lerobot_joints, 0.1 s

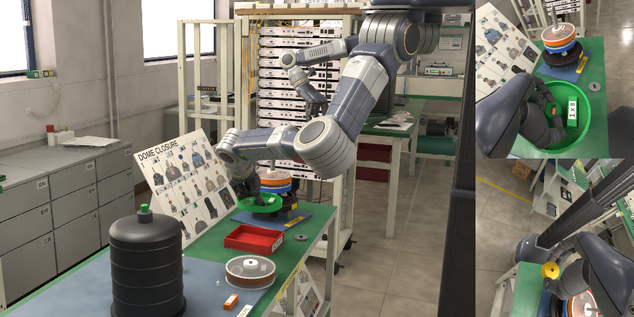R joints 54 86 -105 66 111 -107 -149, 410 -364 287, 0 0 -100, -95 32 0, 24, tips 15 25 124, 23 64 125, 6 64 125, -10 43 56, -22 42 51. L joints 68 48 -102 84 90 -58 -39, 400 141 153, -30 -22 -93, -57 82 0, 13, tips 17 -27 107, 17 -65 108, 6 -45 63, -10 -43 56, -22 -42 51. Torso joints 770. Base. Camera -111 1341 611, 42 -87 -25, -90 -44 0
{"right_j1.pos": 54.1, "right_j2.pos": 86.0, "right_j3.pos": -104.8, "right_j4.pos": 65.8, "right_j5.pos": 111.1, "right_j6.pos": -107.0, "right_j7.pos": -149.1, "right_grip.pos": 25, "right_thumb_x.pos": 15.2, "right_thumb_y.pos": 25.3, "right_thumb_z.pos": 124.0, "right_index_x.pos": 23.4, "right_index_y.pos": 64.1, "right_index_z.pos": 125.3, "right_middle_x.pos": 5.9, "right_middle_y.pos": 63.6, "right_middle_z.pos": 125.3, "right_ring_x.pos": -10.5, "right_ring_y.pos": 43.1, "right_ring_z.pos": 56.1, "right_little_x.pos": -21.9, "right_little_y.pos": 41.9, "right_little_z.pos": 50.9, "left_j1.pos": 68.2, "left_j2.pos": 48.4, "left_j3.pos": -102.1, "left_j4.pos": 84.2, "left_j5.pos": 89.9, "left_j6.pos": -57.6, "left_j7.pos": -38.9, "left_grip.pos": 14, "left_thumb_x.pos": 17.4, "left_thumb_y.pos": -27.1, "left_thumb_z.pos": 106.7, "left_index_x.pos": 17.4, "left_index_y.pos": -65.3, "left_index_z.pos": 108.4, "left_middle_x.pos": 6.3, "left_middle_y.pos": -45.3, "left_middle_z.pos": 62.9, "left_ring_x.pos": -10.3, "left_ring_y.pos": -43.2, "left_ring_z.pos": 56.0, "left_little_x.pos": -22.1, "left_little_y.pos": -41.9, "left_little_z.pos": 51.0, "t1.pos": 769.6, "forward.pos": 0.0, "left.pos": 0.0, "turn_left.pos": 0.0}

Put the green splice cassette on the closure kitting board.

{"right_j1.pos": 54.1, "right_j2.pos": 86.0, "right_j3.pos": -104.8, "right_j4.pos": 65.7, "right_j5.pos": 111.0, "right_j6.pos": -106.9, "right_j7.pos": -149.2, "right_grip.pos": 9, "right_thumb_x.pos": 16.4, "right_thumb_y.pos": 42.1, "right_thumb_z.pos": 119.2, "right_index_x.pos": 21.9, "right_index_y.pos": 54.0, "right_index_z.pos": 122.3, "right_middle_x.pos": 5.8, "right_middle_y.pos": 57.0, "right_middle_z.pos": 122.7, "right_ring_x.pos": -10.7, "right_ring_y.pos": 43.4, "right_ring_z.pos": 56.0, "right_little_x.pos": -21.4, "right_little_y.pos": 41.9, "right_little_z.pos": 50.8, "left_j1.pos": 76.5, "left_j2.pos": 46.9, "left_j3.pos": -105.0, "left_j4.pos": 81.2, "left_j5.pos": 90.9, "left_j6.pos": -58.0, "left_j7.pos": -45.8, "left_grip.pos": 0, "left_thumb_x.pos": 17.4, "left_thumb_y.pos": -35.1, "left_thumb_z.pos": 102.8, "left_index_x.pos": 19.4, "left_index_y.pos": -54.3, "left_index_z.pos": 103.3, "left_middle_x.pos": 6.3, "left_middle_y.pos": -44.5, "left_middle_z.pos": 63.5, "left_ring_x.pos": -10.8, "left_ring_y.pos": -42.7, "left_ring_z.pos": 55.6, "left_little_x.pos": -21.6, "left_little_y.pos": -41.5, "left_little_z.pos": 51.4, "t1.pos": 770.7, "forward.pos": 0.1, "left.pos": -0.1, "turn_left.pos": 0.0}
